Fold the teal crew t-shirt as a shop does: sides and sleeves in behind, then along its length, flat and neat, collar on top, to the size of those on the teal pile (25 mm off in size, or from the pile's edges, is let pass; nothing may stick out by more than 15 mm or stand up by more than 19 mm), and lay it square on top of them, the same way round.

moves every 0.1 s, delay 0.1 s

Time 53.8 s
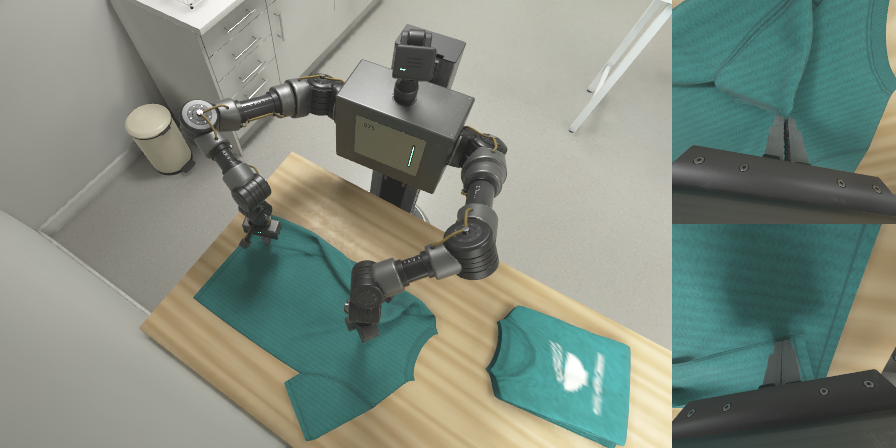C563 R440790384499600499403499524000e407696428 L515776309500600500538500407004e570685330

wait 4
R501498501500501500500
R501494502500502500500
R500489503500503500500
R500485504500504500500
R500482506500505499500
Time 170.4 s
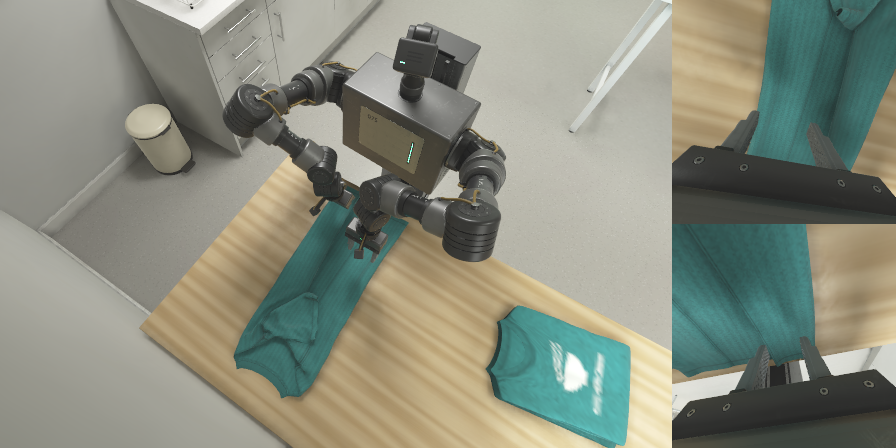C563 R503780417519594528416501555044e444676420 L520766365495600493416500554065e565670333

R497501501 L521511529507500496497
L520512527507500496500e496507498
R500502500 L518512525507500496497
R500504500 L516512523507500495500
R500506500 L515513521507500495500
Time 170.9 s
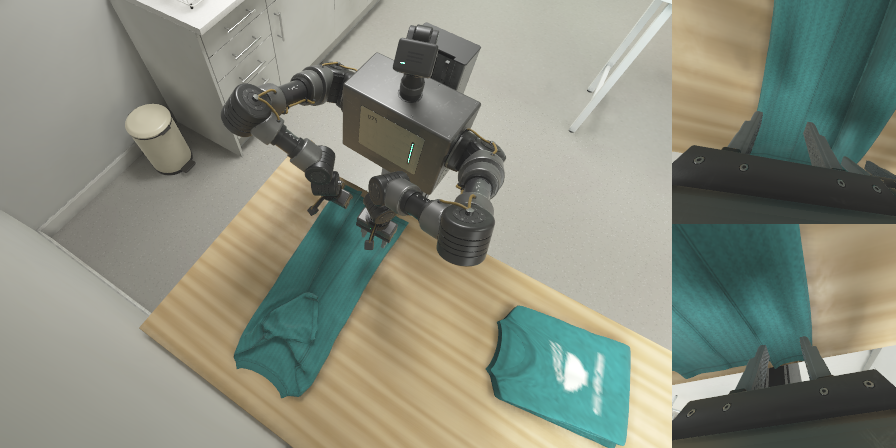C563 R502781417519594528416501555044e444676420 L529772378502600504416499554059e562674332

R500507500 L514514519507500496500
R500507500 L514515518507500496495
R500507500 L512515517506500496500
R500508500 L510516515506500496497
R500508500 L508516514506500496500
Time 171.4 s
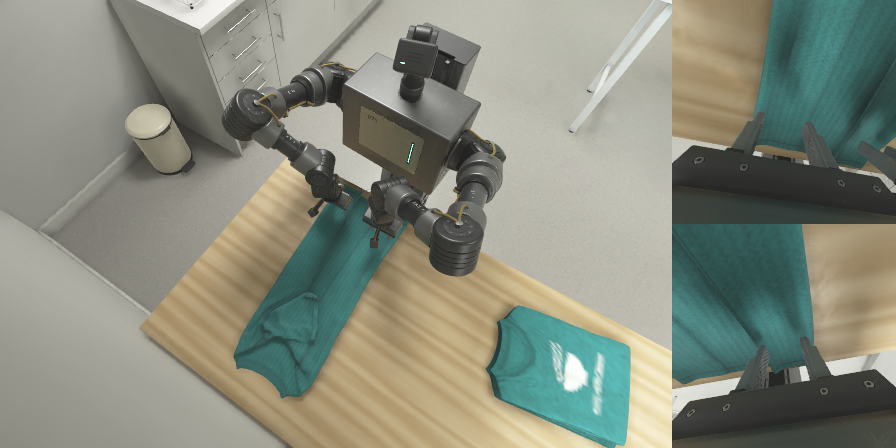C563 R502784417519594528416501555044e443680419 L536779387509599515416500554051e559683330

R500508500e503503496 L508516511507500496500
R500508500e503503496 L506515509506500496500
R500508500e502505496 L505515507505500497496
R500507500 L503513506504500498500
R500507500 L503512504504500498500
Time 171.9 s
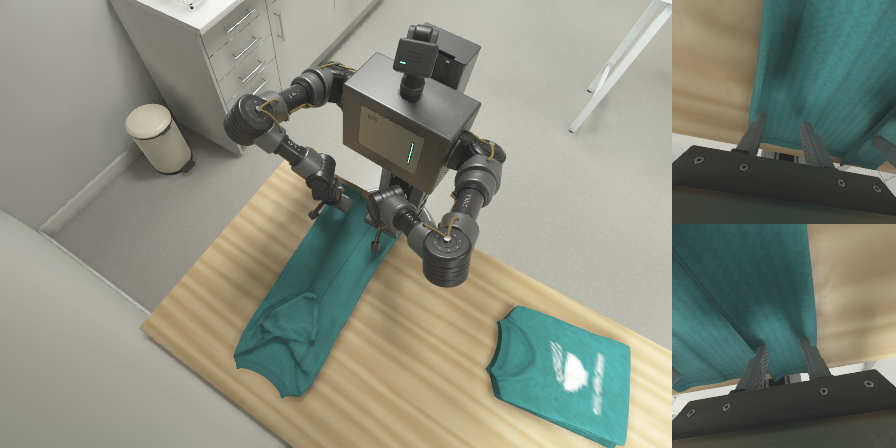C563 R502788417519594528416501555044e444681417 L539785391515596523416500554047e557691328

R500507500 L502510503504500498500
R500507500 L501508502503500498500
R500505500 L500506501502500499500
R500506500 L500504501501500499497
hold
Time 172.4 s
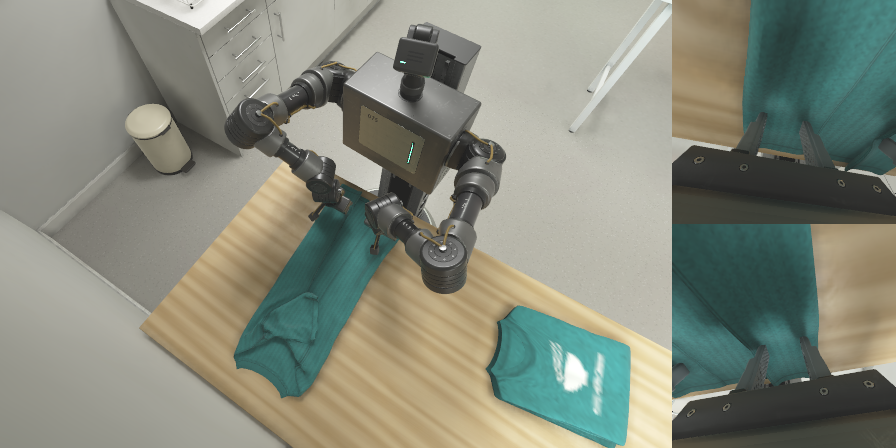C563 R502790417519594528416501555044e444683416 L540790392518594528416500554047e557697326

hold
L500503500501500500496
hold
L500503500500500500503
hold
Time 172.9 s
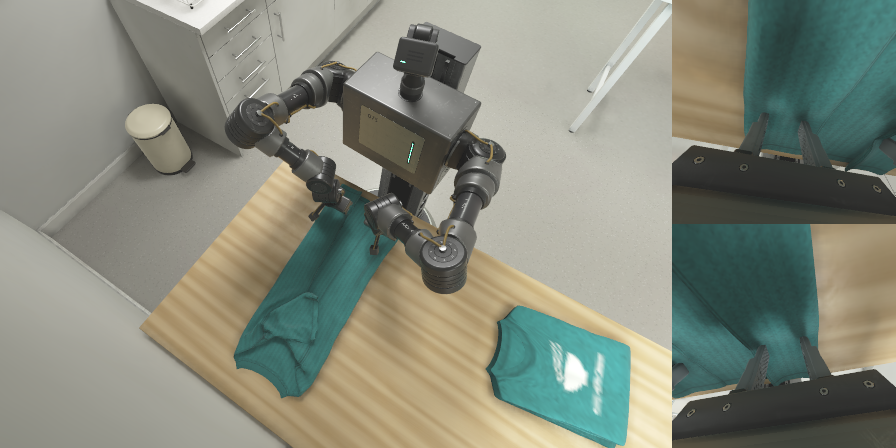C563 R502790417519594528416500555044e444683416 L540790393518594529416500554042e558698326

hold
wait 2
R500504500 L500502500
R500503500 L501501500
R501503501 L501501501501500500500
R502503502 L502501502
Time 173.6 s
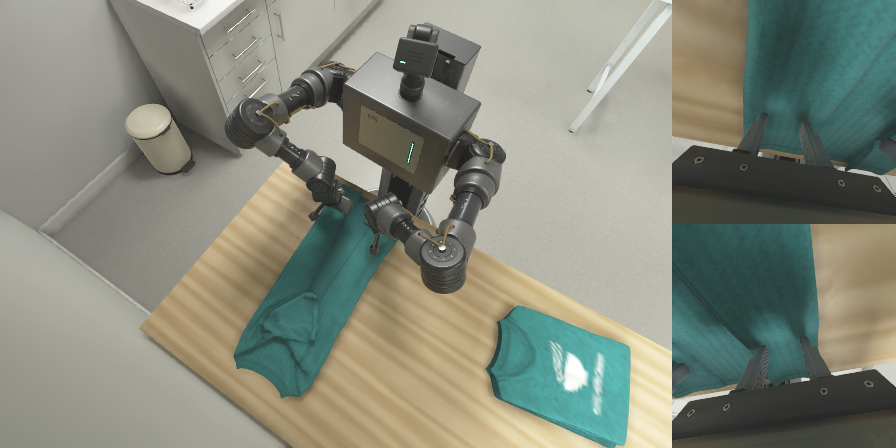C563 R502790417519594528416501555044e444683416 L540790393518594529416500554045e557697326

R503503504501500499500 L503502504502500499500
R505503507502500499500 L505502506e498501501
R506503509503500498500 L506501508502500498500
R507503511503500498500 L507501509503500498500
R507503511503500498500 L507501510503500498500
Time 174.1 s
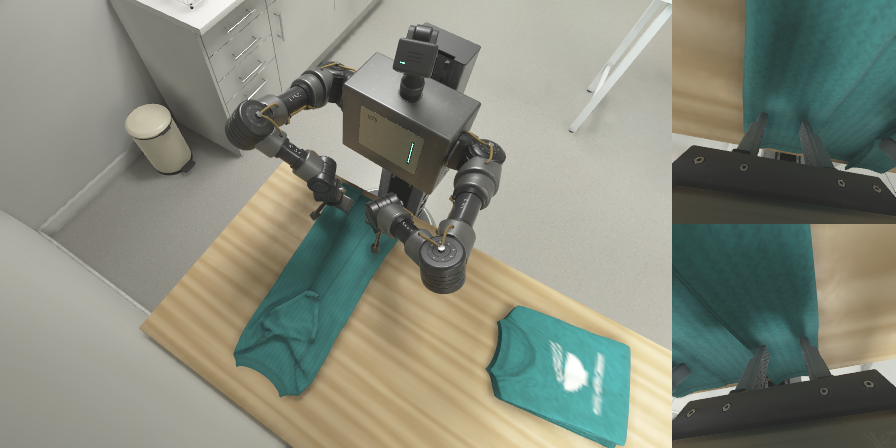C563 R504790419521593531416501555044e444684416 L541790395520593531416500554045e557698326

R507503511503500498500 L507502510503500498500
R508503511503500498500 L507502510503500498500
R508503512503500498500 L508501510503500498500
R507503512503500498500 L508501510503500498500
R507503511504500498500 L508501510503500498500
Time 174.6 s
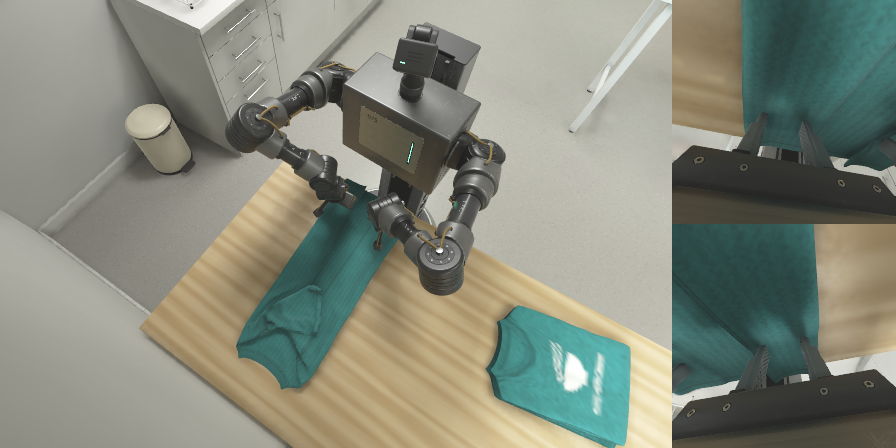C563 R507790424523591534416501555044e444686415 L545790400523591536416500554045e557700326

R507503511504500498500 L507502510503500498500
R508503511503500498500 L507502511503500498500
R508503512503500498500 L507501511503500498500
R507503512503500498500 L507501510503500498500
R506503510503500498500 L507501509503500499500
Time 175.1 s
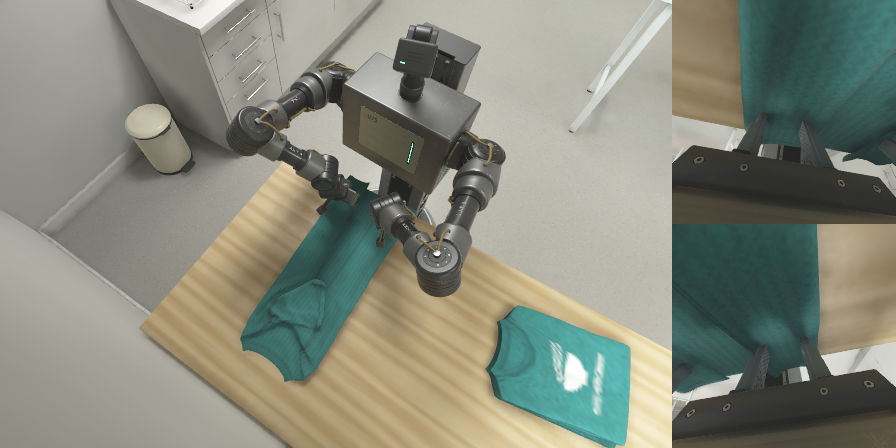C563 R510790428525589538416500555044e444688415 L547790404525588539416500554045e556702326

R505503509503500498500 L506501508503500499500
R505503507 L505502506
R504503506e502503497 L503502504501500499500
Re504502497
hold
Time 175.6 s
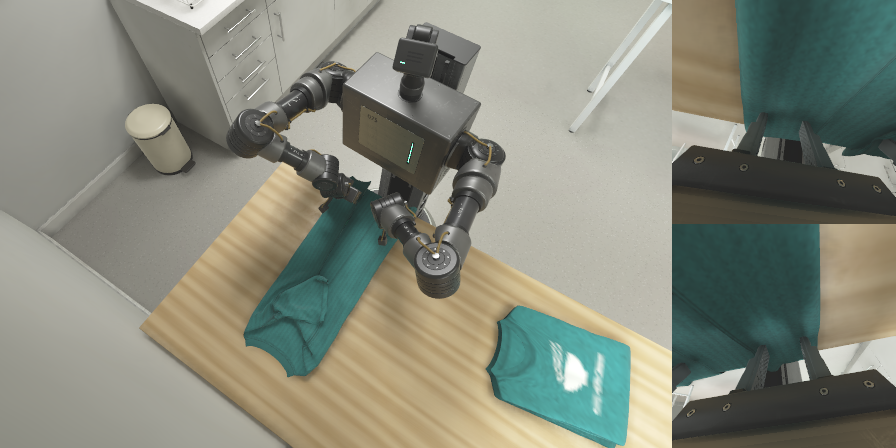C563 R512790431527587541416501555044e444690414 L549789406527587542416500554045e556704326

hold
R500503502501500499500
hold
hold
hold
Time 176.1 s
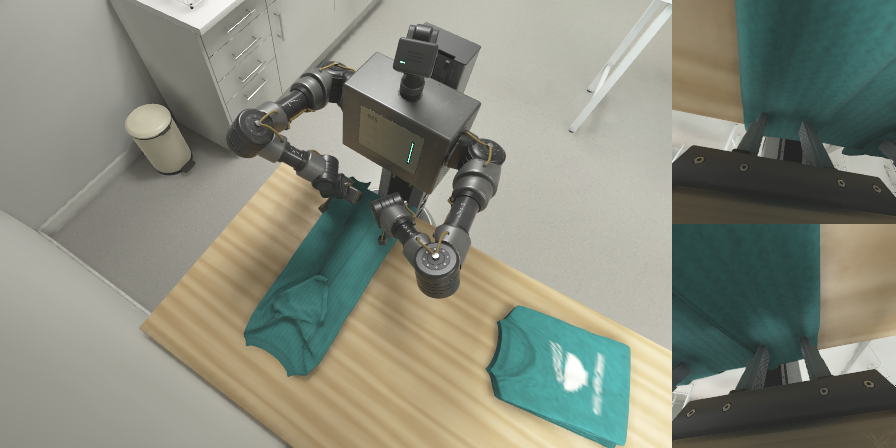C563 R512790431528587541416501555044e444690414 L549790406527587542416500554045e556704326

R501499501500499500503 L501497501
R500495501499498500505 L501493501499499499504
R499487500498497499500 L500486499499497499500
R498481498498496499504 L499480497498496499507e507476501
R497478496498495498500 L497478494498495499500
R495479494498495498504 L496478493498495498504
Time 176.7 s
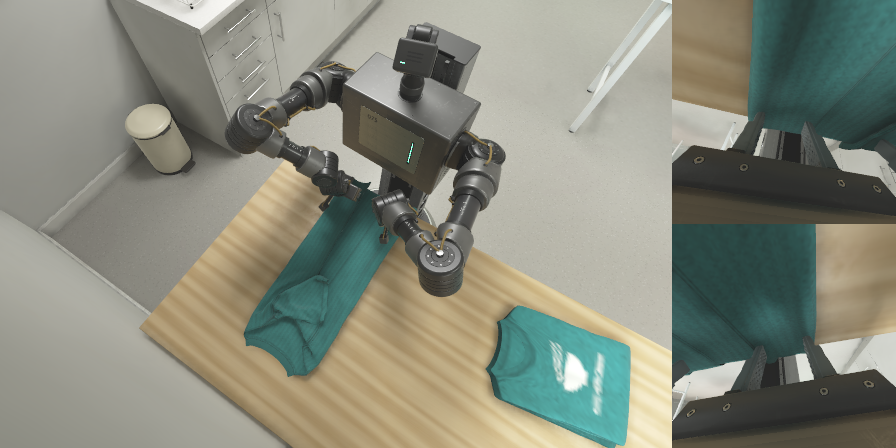C563 R511784430527587541414503551052e443684417 L549784406526587542414502551052e558696326

R493480491498495498500 L495480490498495498500
R492482489498495499503 L494482488498495498500
R491484487498495499500e499482510 L493484486498496498500
R490487487498496499500e499485509 L493486485498496498504
R491491488498497499500e497488508 L493490487498497499500
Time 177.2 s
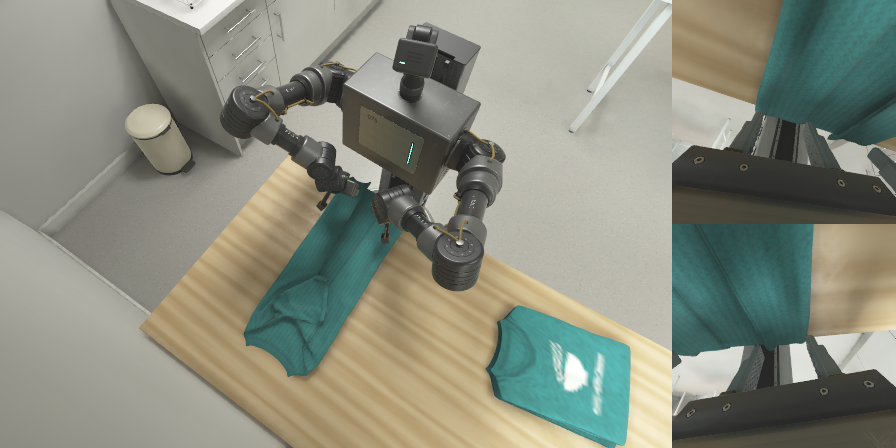C563 R508776426526588540410506544059e442677421 L547775401525588541410505544056e563689325

R493494491499498499500 L495494490498497499500
L497497494
hold
R500500500
hold
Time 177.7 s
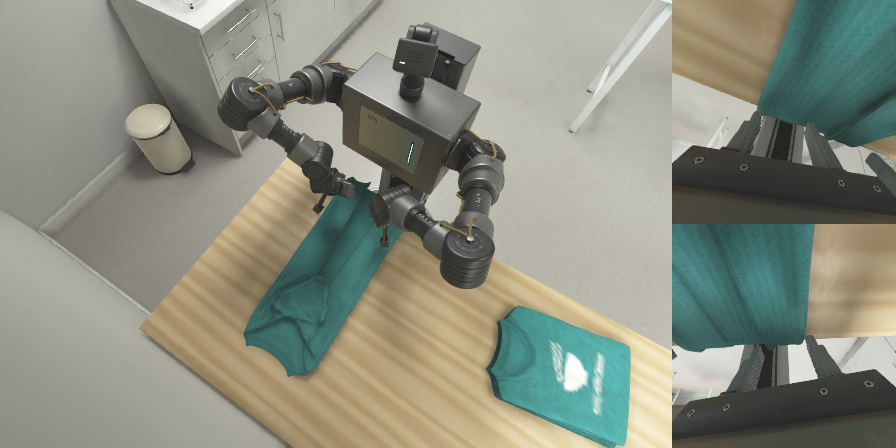C563 R505773422526588539409508541059e442674424 L545772397525588540409508540060e567685325

hold
B498500500
B492500501
B483500502
B473500503
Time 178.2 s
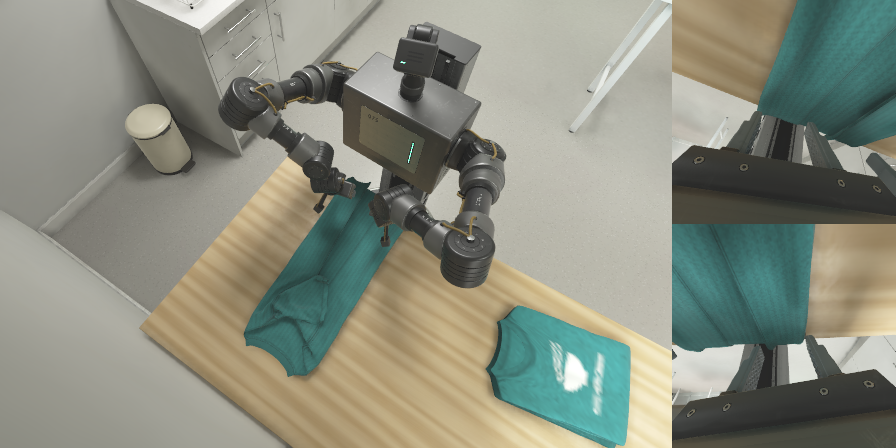C563 R507773424526588539409508541059e444674426 L546772399525588540409508540060e569686328

B464500504
B456500505
B449500506
B443500507
B437499508
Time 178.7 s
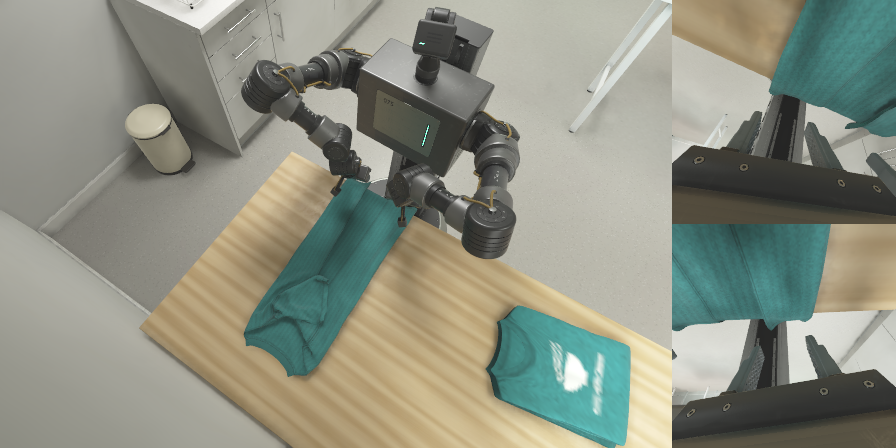C563 R520773440525588539409508540059e455674439 L560772415524588540408508539060e581686342

B432499508
B430499507
B428500506
L499500500 B427500507
B428499508
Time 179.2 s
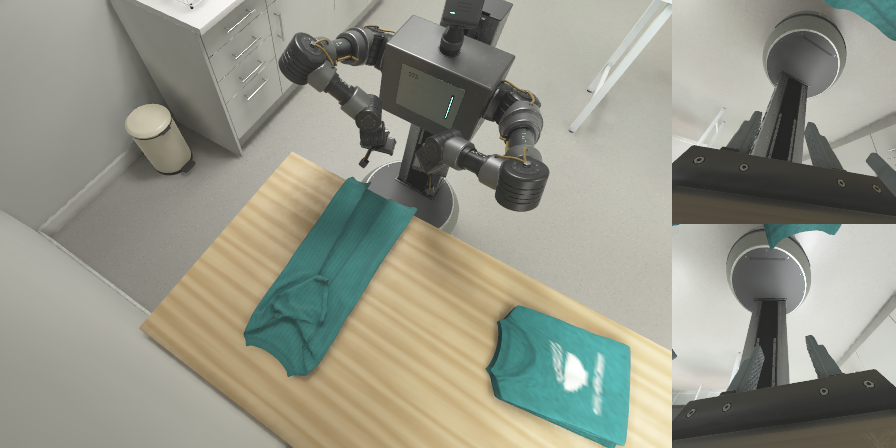C563 R543773468524588540408508537059e477674464 L583772444523588541407508536060e606686371

B430499509
B434499507
B439500505
B443500505
B450500505
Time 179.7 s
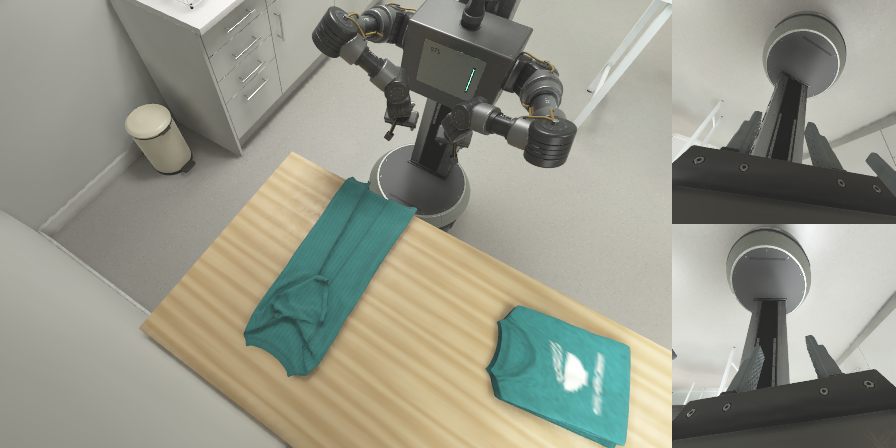C563 R563773496523588541407508535059e498674490 L605772473522588541406508534060e630686401

B458500506
B466500504
B475500503
B484500502
hold
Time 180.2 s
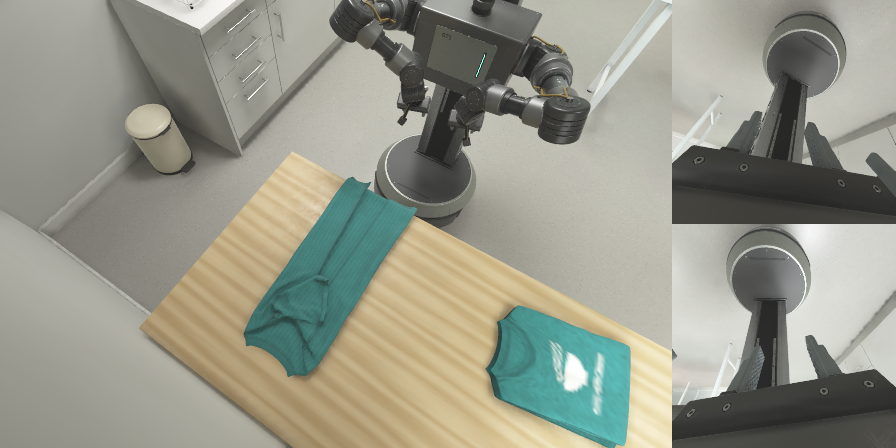C563 R575773511522589541406508533059e511674507 L616772489521588541406508532060e644686420

hold
hold
hold
hold
hold
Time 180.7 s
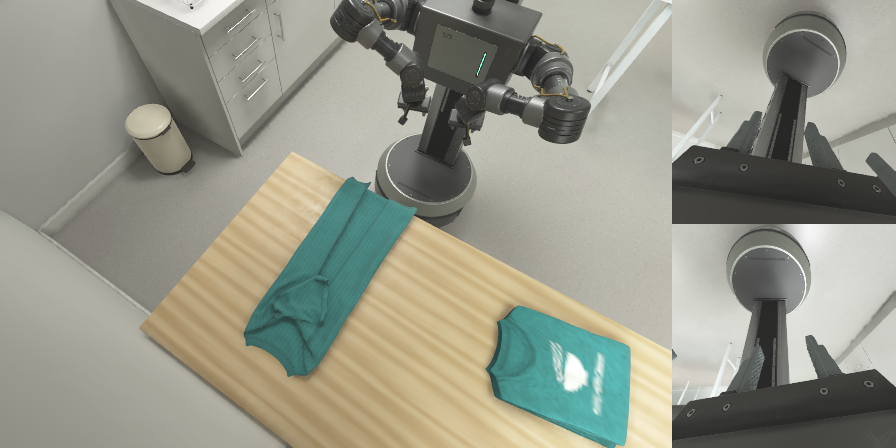C563 R575773511522588541406508533059e512674507 L616772489521588542406508532060e644686420

hold
hold
R499500499499499501500 L499500499499499501500
R497500498499498501503 L497500497499498501500
R495500495498496502500 L495501495498496502500
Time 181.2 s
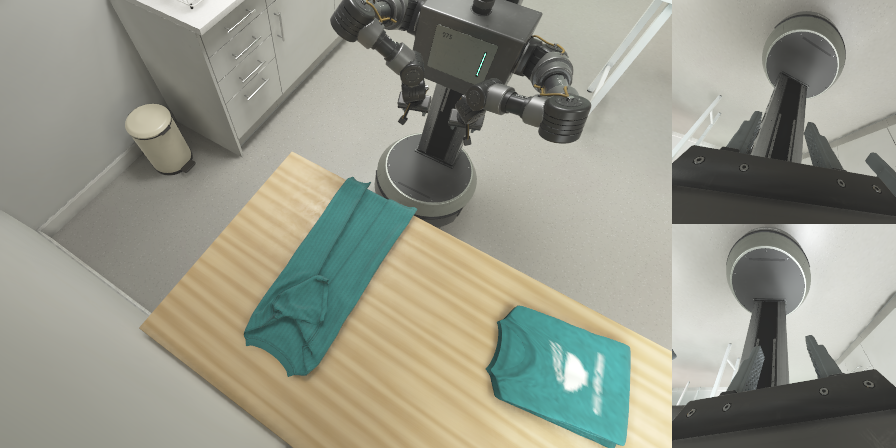C563 R574773511521589541406508532059e512674507 L616772489521589541405507531060e644685420

R493501493497494503500 L493501492497494503500
R491502490496493504500 L490502490495493504500
R489502489495491505500 L488502488495492505503
R487502487494490506500 L486502486494490506500
R484503485493488507500 L485503484493488507504
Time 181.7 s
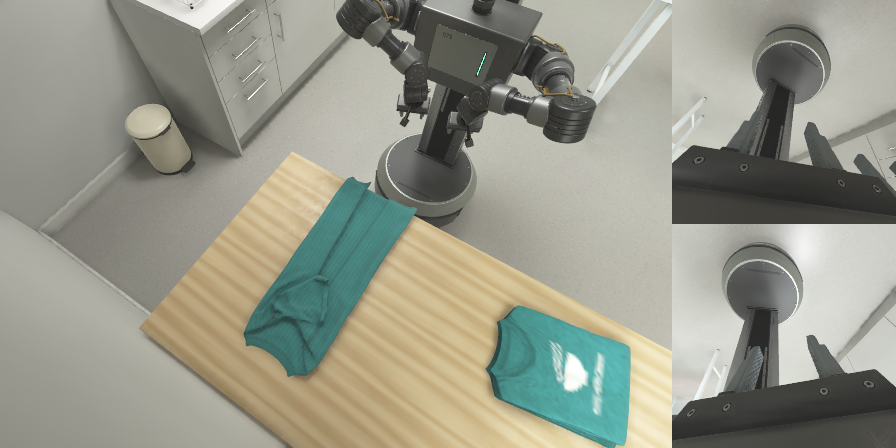C563 R570774506510593536402503520062e517670506 L611773484509593537402502519063e648685419

R483503483492487507503 L483503482492486507500
R482503482491486508504 L482504480492486508500
R482503482491485508500e523488497 L481503479492486508500
R482503481492485508500 L481504479491486508503
R482503480492486508500 L481504479491485508500e499496502
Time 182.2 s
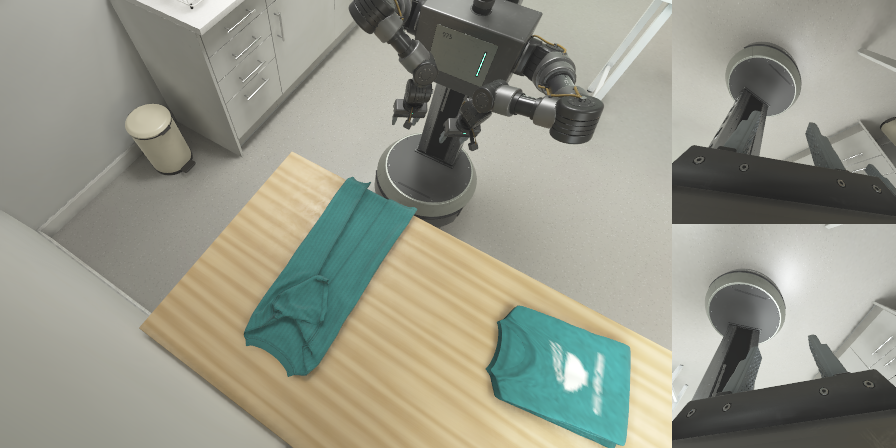C563 R561775497491597524400492496066e527664504 L602775474490597524401491496067e651685418

R481504480491486509503 L481504480491485508500
R482504480491485509500 L481504480491485508500
R482504480491485508500 L482504479491486508503
R483504480491485508500 L482505478491486508500
R482504480491486508500 L482505478491486508500
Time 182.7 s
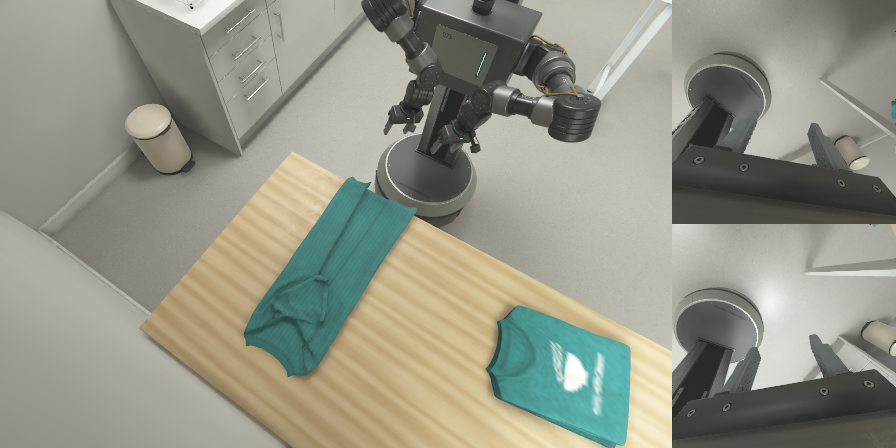C563 R553777489476597508405478477069e533663503 L594777465475597508405477476070e649684419

R483505481491486508500e507505494 L482505479492485508500
R483504480491485508504e500511493 L482504479492485508503
R483505480491485508500e494515492 L482505478491485508500
R483505479492485508505e491517492 L482505478491486508500
R483505480492486508500e495516492 L483505478491486508500
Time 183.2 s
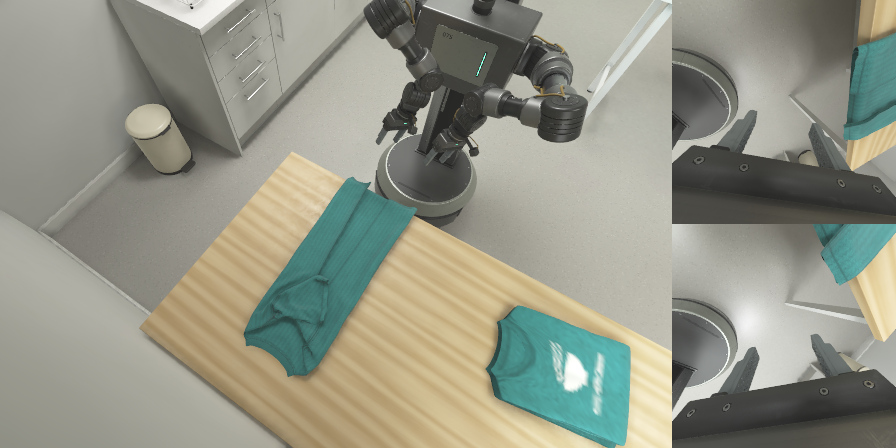C563 R545779479464592486417461459074e535666500 L585779455463592487418461459073e643685420

R484505480491486508500 L483505479491486508500
R485505480491486509500 L484505479491486508500
R484505480491485509503 L484505479491485508504
R484505480491485508500 L484506478491485508500e466502516
R484505480491485508500 L483506478491485508505e465504517
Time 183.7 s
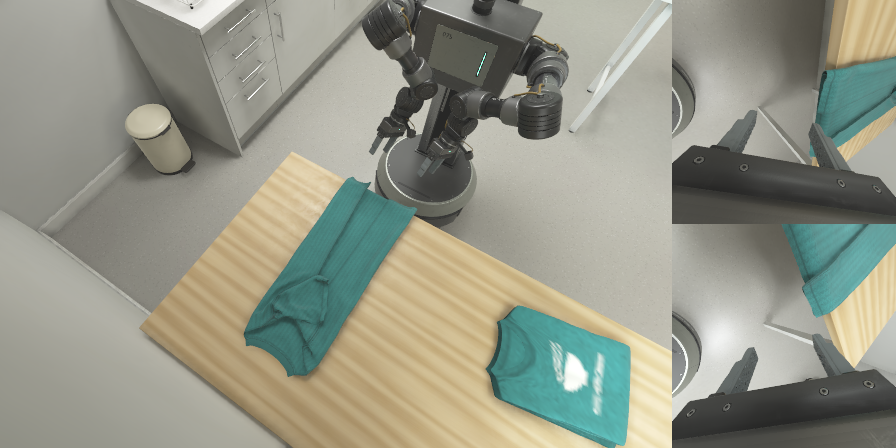C563 R537782469457583465435444448077e534673496 L577782444457583464435444448073e631687425

R485505481492486507500e488519495 L484505480492486508500e467504520
R487505483492487507500e482524496 L486505482492487507500e466501522
R489505485493489506500e482522497 L489505483493489506500e469500522
R490504487494490506503 L489504485494491505500e472499522
R492503488495492505500 L492503488495492504500
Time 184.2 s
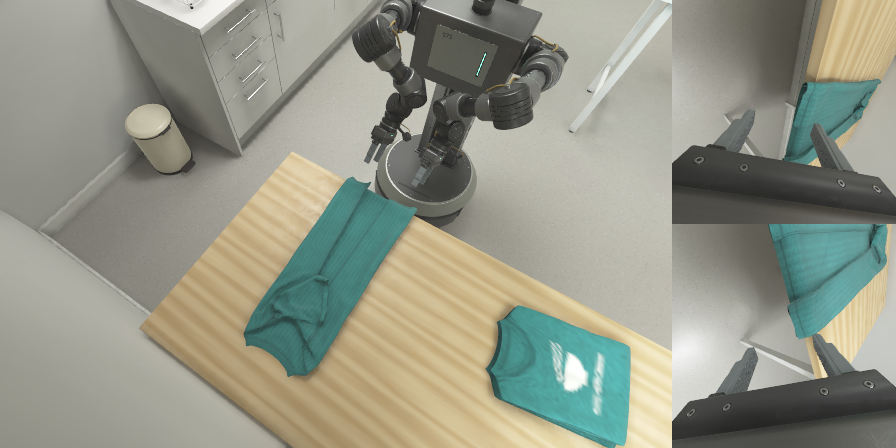C563 R530785460458572444456430443077e527683494 L570785434458572444456430443078e613688436

R493502491496493504500 L494502491496493504500
R495502493497495502500 L496502493497495503500
R496501496498497502500 L496501495498497502500
R499501498 L498501497
R500500499 L500500499499499500500
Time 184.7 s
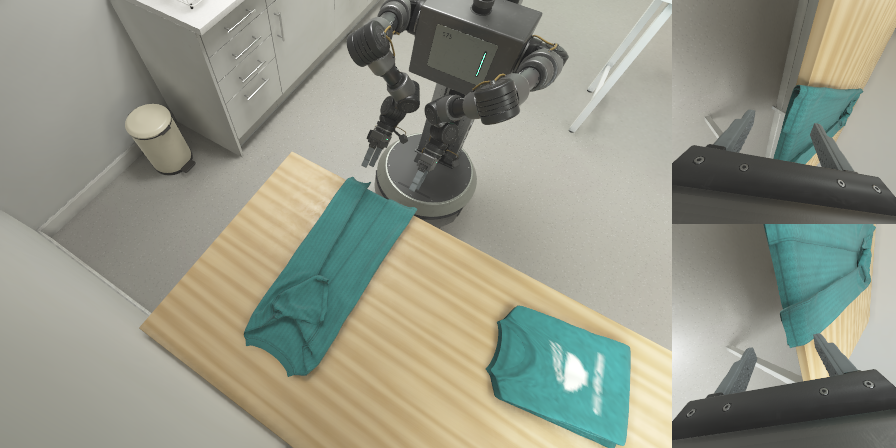C563 R527786457459567438464426444080e524686494 L567786431459567438463426444078e608690439

hold
hold
hold
R500501499 L500501499500500500503
R499502498499499500500 L499503498
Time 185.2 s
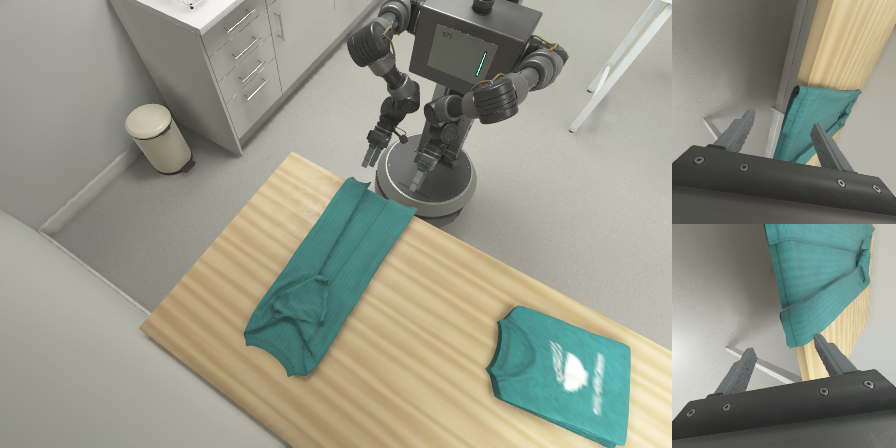C563 R527786457459567438464426444080e524686494 L567786431460567438464426444081e607690440

R498504497 L498505497
R496506496499500500503 L497506495499500501500
R494507494499500501500 L497507493
R494508493499500501500 L496507491498500501500
R494508491498500501500 L495508490498500501503
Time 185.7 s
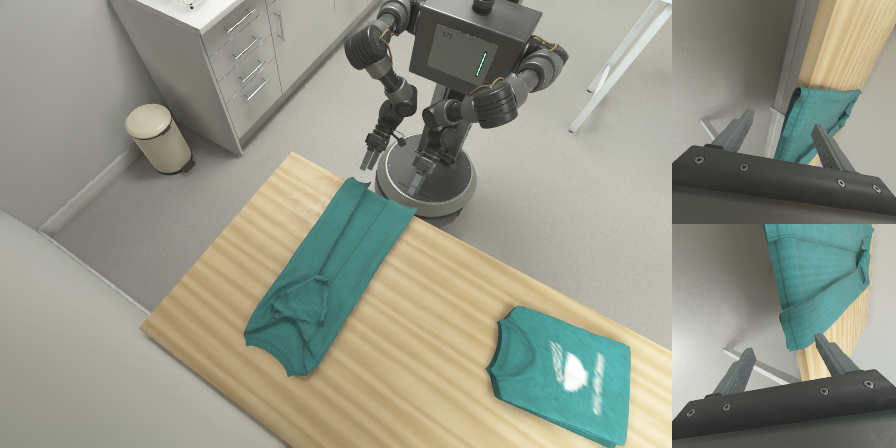C563 R526788455459566437464425445083e522689494 L566788429459566437464425445081e607693439

R493508490e486514503 L494508490
R492507490498500501500e482516505 L494507489499500501500
R492506490498500501503e481516506 L494505488499500501504
R492504489e483514506 L493505488499500501500
R491503488499500501504e482514507 L492503487498500501500
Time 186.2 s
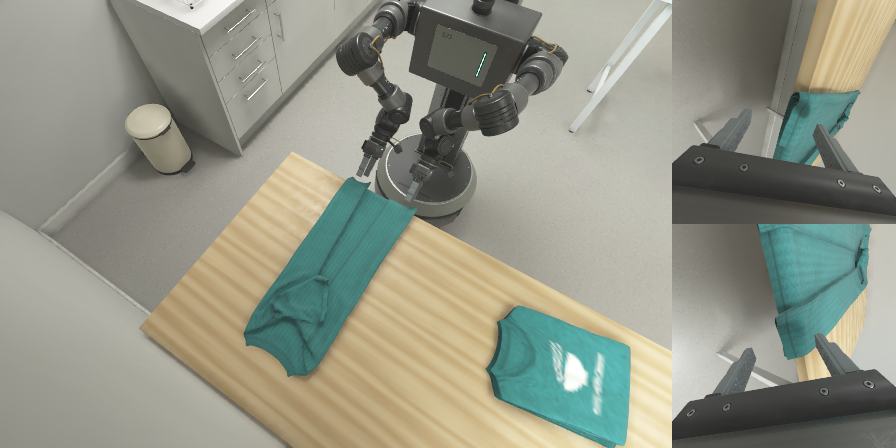C563 R522792450458564435465423447084e516696495 L563792423458564435465423446086e609697436

R491503487498500501500e484512507 L492503487498500501500
R491503487e484513507 L492502487e510509490
R491501486498500501500e482513509 L492501486499500501500e515513486
R491500486e480516511 L491501486499500502503e517516484
R491500485498500501503e480517512 L491500485498501502500e517518485
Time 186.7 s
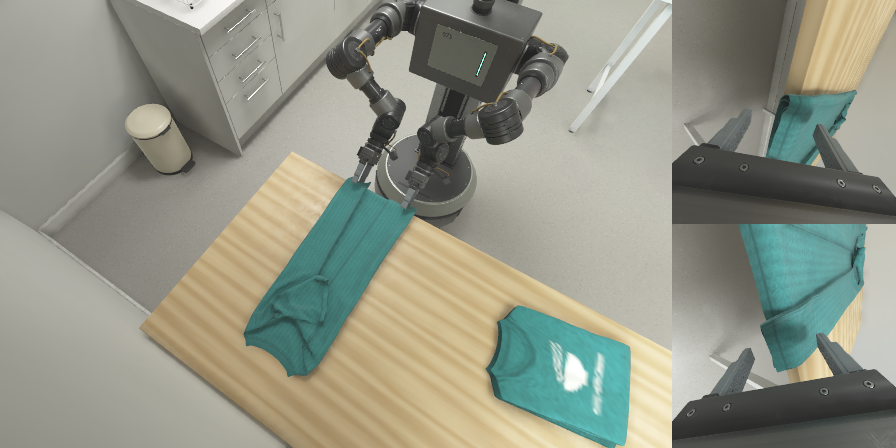C563 R517793443457561434467421449087e506703500 L559793416457561434467421448086e614703431

R490500486e481516512 L491499485e516516486
R491499488e487510509 L492498487498500501500e512510491
R493497489499500501500 L493498489e505504496
R495498492 L495499492
R497499495499499500500 L497499495
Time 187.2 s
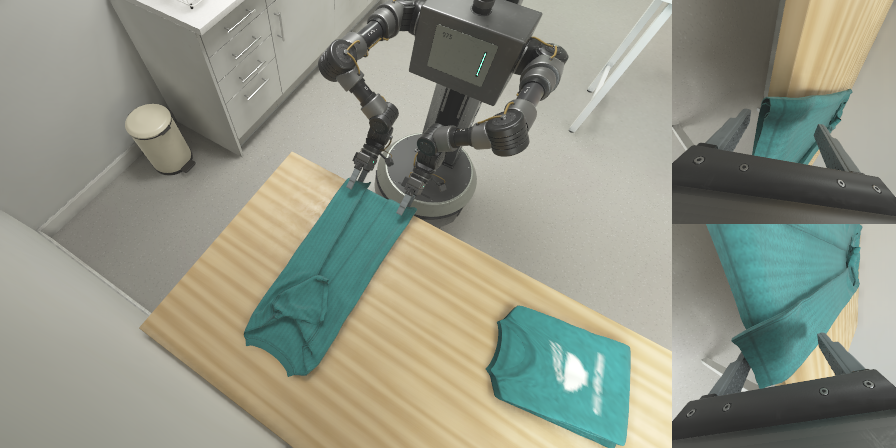C563 R513792437456559433468420450090e501708503 L555793410457559432468419450089e619707427

L498499497
R499499499499500500500 L499499499
hold
R501500500
hold
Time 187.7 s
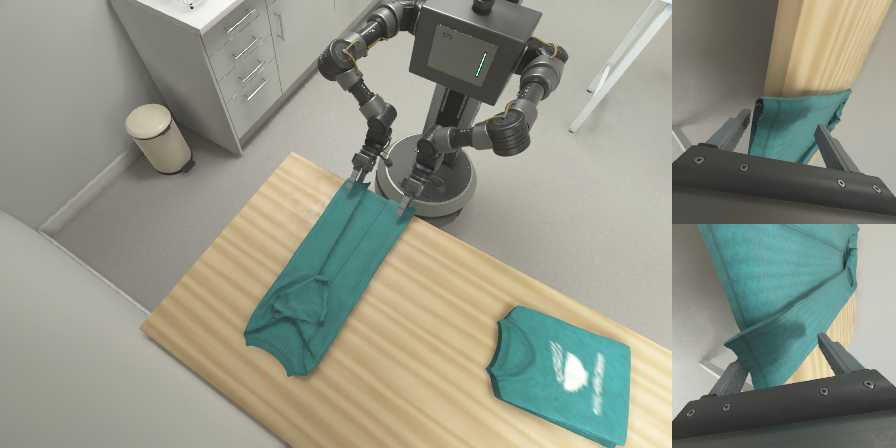C563 R513792436456559432468419451090e500708504 L554792409456559432468419450089e619707427

hold
hold
R500498500500500500497 L500498501
R501495500500500500494 L501496501500500500495
R501492501 L501493501
R501491502500500500494 L501491501500500500491
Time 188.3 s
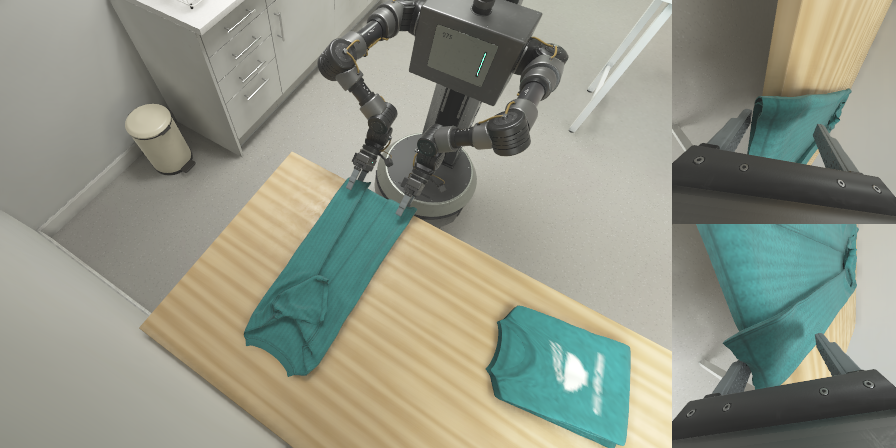C563 R513791436456559432468419451084e500707504 L555792410456559432468419450084e619706427

R501490502 L501490501
R501490502500500500493 L501490502500500500493
R502490502 L502490503
R502491503500500500493 L502490503500500500493
R502491503 L502491503
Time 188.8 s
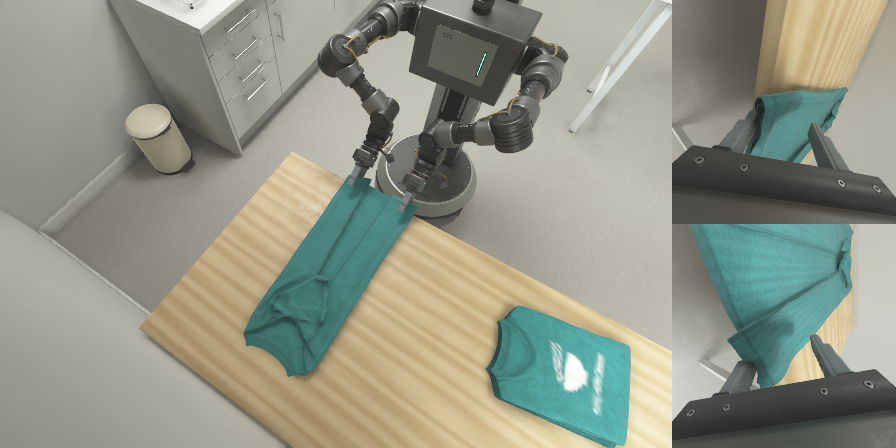C563 R514787437456559432468419451065e500704504 L555787411456559432468419450064e620703427

R501492503500500500493 L502492502500500500493
R501493502 L502494502
R501495502 L501495502
hold
hold
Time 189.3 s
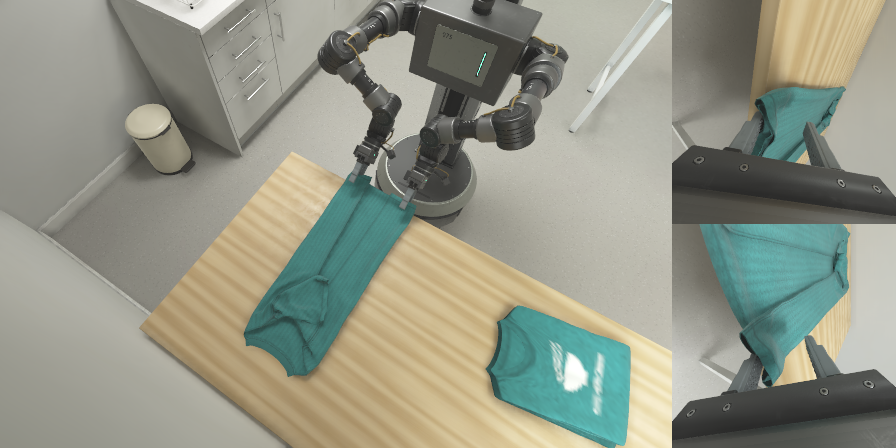C563 R514783439456559432468419451057e501701504 L556783412456559432468419450057e620700427

hold
R500500500500500500493 L500500500500500500493
hold
hold
hold
hold
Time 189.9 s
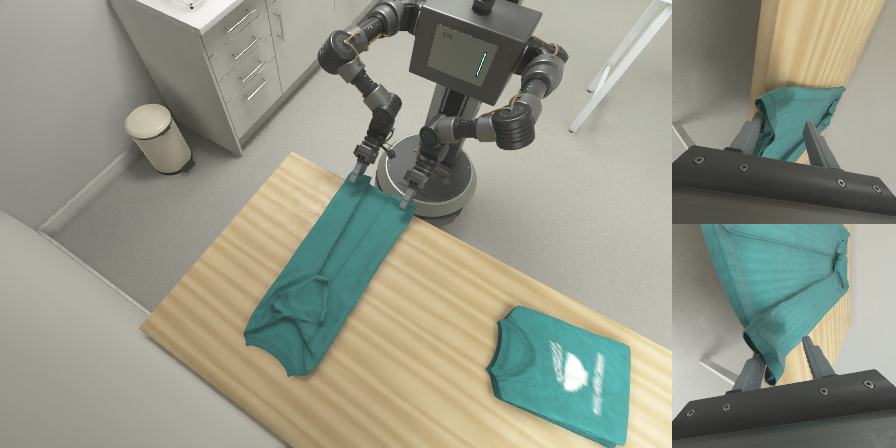C563 R514783439456559432468419451050e501701504 L556784412456559432468419450050e620700427

hold
R500500499500500500495 L500500499500500500495
hold
R500501499 L499500499
hold
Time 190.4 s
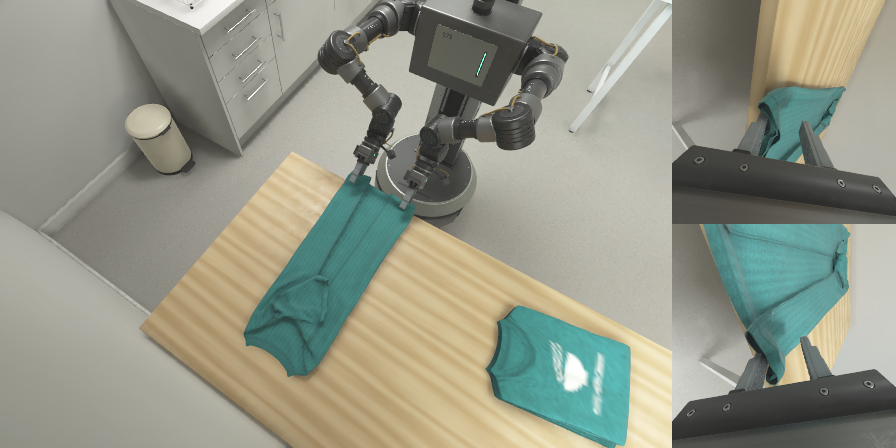C563 R514784438456559432468419451045e501701504 L556784411456559432468419450045e620701427

hold
L500500500
hold
R500500500500500500493 L501500500499500500493
R500501501 L501501501
R501502503500500500485 L502502503500500500485
R502503504 L502503503
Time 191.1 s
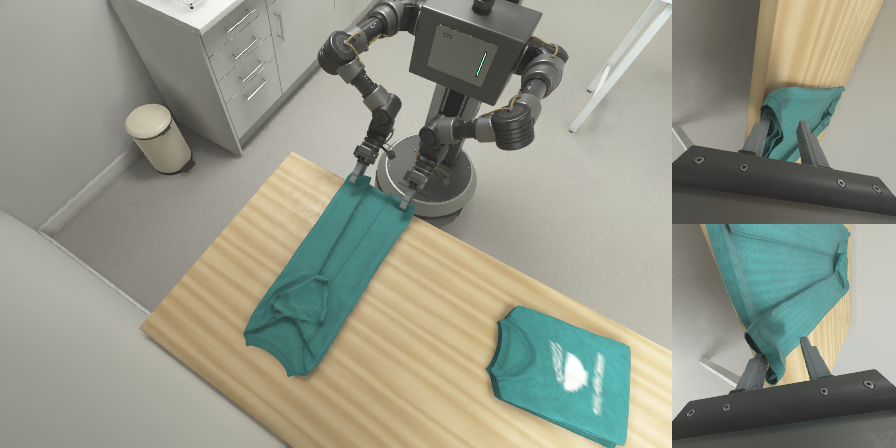C563 R514784439456559432468419451030e501702504 L556784412456559432468419451030e620701427

R503503504500500500492 L502504504500500500492
R503503503 L502504504
R503503503500500500492 L502504504500500500492
R502503504 L503503504e498498502
R502503504500500500493 L503503504500500500493
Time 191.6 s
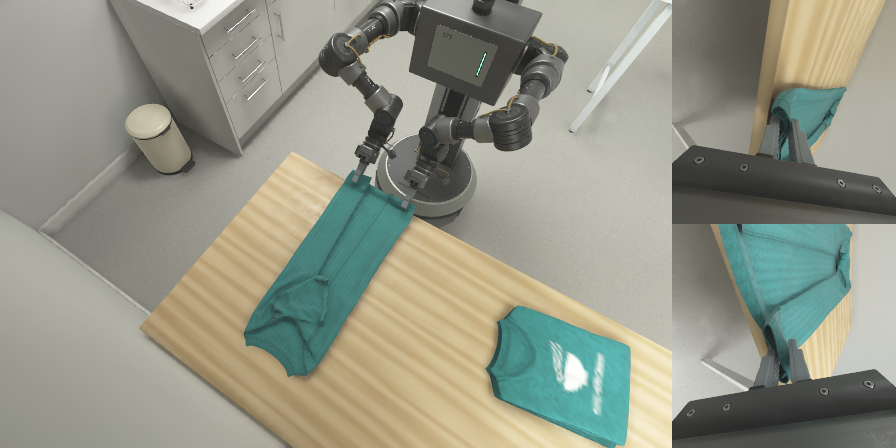C563 R515786440456559432468419451014e501703504 L557786413456559432468419451014e619702427

R502504503 L502503504
R502504503 L502504503
R501504502 L502504502
R501503502 L501503501
L501502501
